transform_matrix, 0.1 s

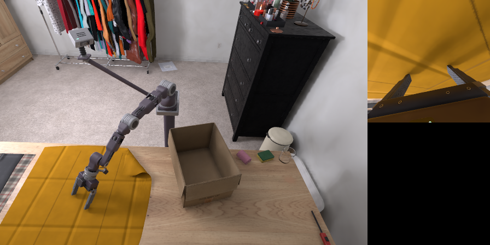R 677 -430 20, 50 -38 -78, 60 80 0, 110. Camera 1119 80 1038, -72 2 -69, -1 100 4
matrix: -0.620 0.604 0.501 0.677 0.469 0.797 -0.381 -0.430 -0.629 -0.001 -0.777 0.020; gripper: 0.110

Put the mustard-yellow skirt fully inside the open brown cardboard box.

matrix: -0.621 0.604 0.500 0.677 0.469 0.797 -0.381 -0.431 -0.628 -0.002 -0.778 0.015
